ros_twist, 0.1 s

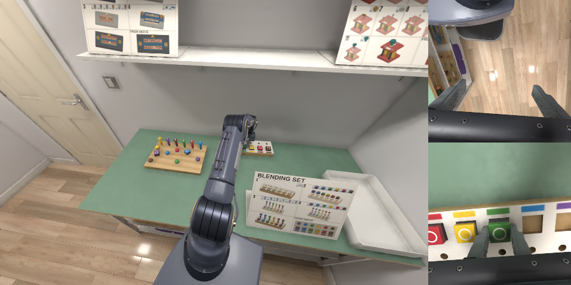R 76 -796 862, 0 0 -100, 95 31 0, 33. L 278 208 1109, 0 0 -100, 0 100 0, 110. Base. Head -67 46. Camera 2 -77 1606, 27 -64 -72, -92 -39 0

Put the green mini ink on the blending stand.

right_twist: {linear: {x: 0.003, y: -0.007, z: -0.015}, angular: {x: 0.00, y: 0.00, z: 0.00}}
right_gripper: {position: 0.022}
left_twist: {linear: {x: 0.000, y: 0.000, z: 0.000}, angular: {x: 0.00, y: 0.00, z: 0.00}}
left_gripper: {position: 0.110}
cmd_vel: {linear: {x: 0.000, y: 0.000}, angular: {z: 0.00}}
head: {pan: 0.00, tilt: 0.00}
